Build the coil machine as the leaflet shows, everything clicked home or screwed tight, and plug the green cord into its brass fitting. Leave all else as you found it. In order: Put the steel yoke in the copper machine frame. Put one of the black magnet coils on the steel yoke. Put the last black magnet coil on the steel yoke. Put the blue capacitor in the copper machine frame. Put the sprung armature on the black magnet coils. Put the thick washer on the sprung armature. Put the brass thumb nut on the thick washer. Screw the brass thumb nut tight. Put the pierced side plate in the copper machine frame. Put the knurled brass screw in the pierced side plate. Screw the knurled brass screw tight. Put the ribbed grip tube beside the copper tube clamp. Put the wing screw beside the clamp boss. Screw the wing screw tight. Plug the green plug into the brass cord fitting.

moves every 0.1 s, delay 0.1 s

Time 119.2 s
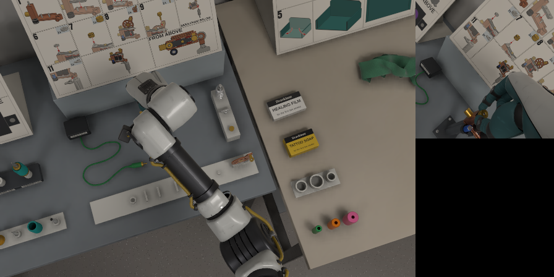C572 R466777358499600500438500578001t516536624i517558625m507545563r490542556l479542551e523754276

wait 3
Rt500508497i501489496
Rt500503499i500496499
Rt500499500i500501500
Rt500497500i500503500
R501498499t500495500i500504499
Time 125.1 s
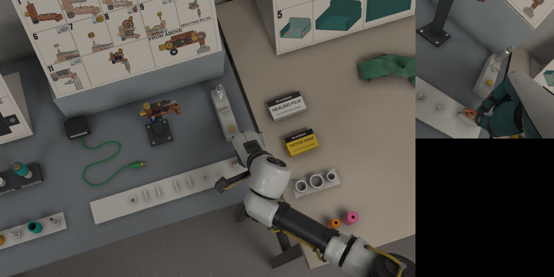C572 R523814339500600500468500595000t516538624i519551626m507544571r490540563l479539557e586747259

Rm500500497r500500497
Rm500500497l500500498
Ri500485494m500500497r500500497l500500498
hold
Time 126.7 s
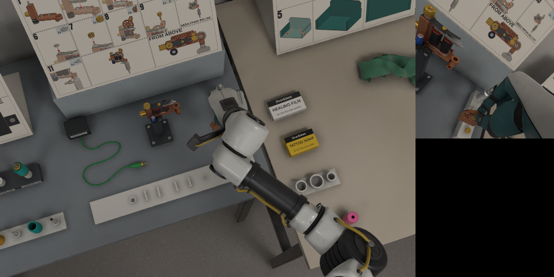C572 R505788361499600503469497595000t515539624i516552626m506545563r490542556l478542551e564751273

R464469532503500500500
R462470528
R459471521
R459474510501501500500
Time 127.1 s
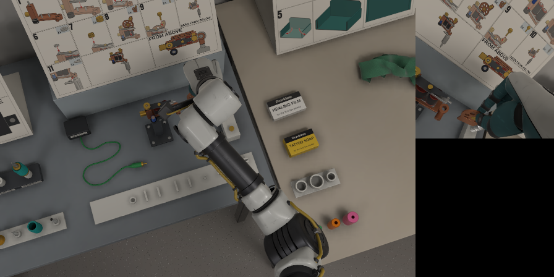C572 R490777372499600504469496595000t515539624i516552626m506545563r490542556l478542551e538752280

R461480497500501500500
R466487487
R472493483499500500500
R479499484499500500500
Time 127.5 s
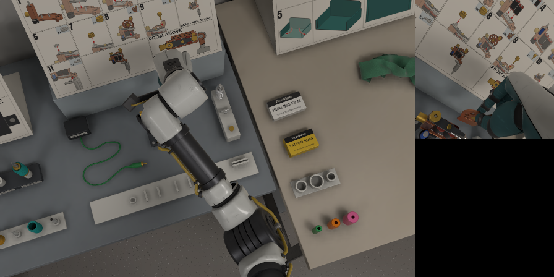C572 R476772370499600504470496595000t515539624i516552626m506545563r490542556l478542551e523751279

R485504488
R492505493
R497503497
hold
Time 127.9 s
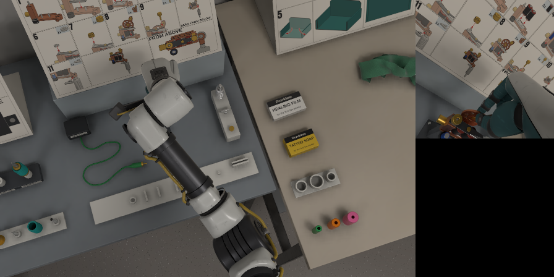C572 R472774367499600503470497595000t515539624i516552626m506545563r490542556l478542551e520753277

Rt504514495i503486494r500501500
hold
hold
hold
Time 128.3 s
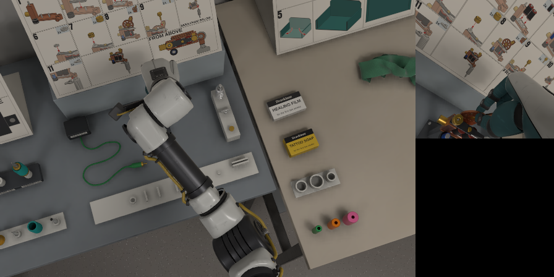C572 R472774367499600503470497595000t516539624i519552626m506545563r490543556l478542551e520753277

R501497498
R501497497
hold
hold
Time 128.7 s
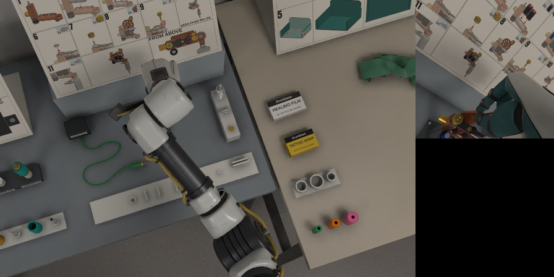C572 R472774366499600503470497595000t516540624i520552626m506545563r490543556l478542551e520753277

hold
R501498497501504500500
R501498496502507499500
R501499495503509499500
R502499495504510499500t504515495
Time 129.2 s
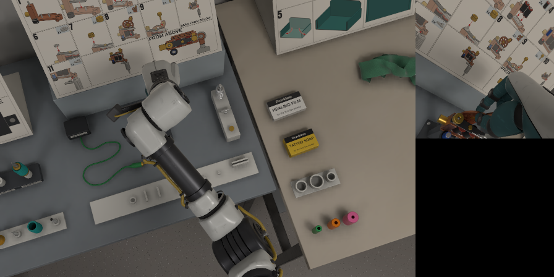C572 R472774366500600505477495597000t516540624i520552626m506545563r490543556l478542551e519754275

R502499495504511499500
R501499496504510499500
R501499496504509499500
R501499496503508499500
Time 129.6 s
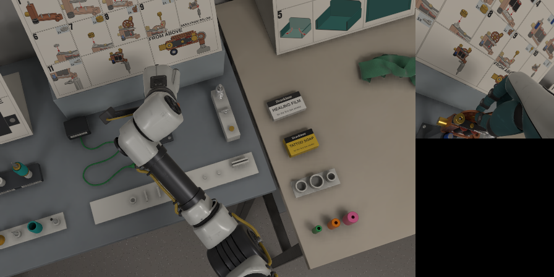C572 R473774365502599510491490599000t516540624i520553626m506545563r490543556l478542551e516756272

R501498497502505499500
hold
hold
Rt505514495i500484494
